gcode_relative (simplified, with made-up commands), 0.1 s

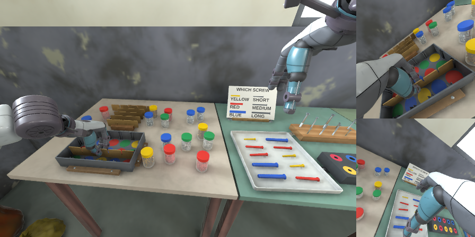R 670 -116 306, 0 0 -100, 100 0 0, 119, tips 21 -14 152, 30 130 154, 6 130 155. L 540 449 42, -1 1 -100, -98 -19 1, 2, tips 22 -46 153, 34 -69 154, 10 -68 154. Camera 261 29 453, 79 27 -55, 32 -95 0

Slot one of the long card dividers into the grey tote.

T2 G91 G1 X0.9 Y0.2 Z10.0 A0.0 B0.0 C0.0 S12.7
T2 M100 (thumb) 0.0 3.8 -0.2
T2 M100 (index) 0.0 -3.5 -0.1
T2 M100 (middle) 0.0 -5.4 -0.2
